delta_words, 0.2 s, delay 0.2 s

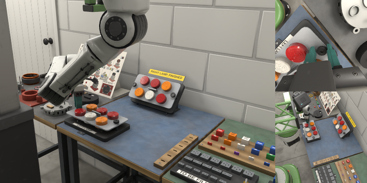R -286 543 1251, 0 100 0, -38 0 93, 32. Base. Camera 613, 1 35 94, 100 -2 0

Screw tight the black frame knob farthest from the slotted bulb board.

R right 1 away 1 ccw 47 close 32 B500500500
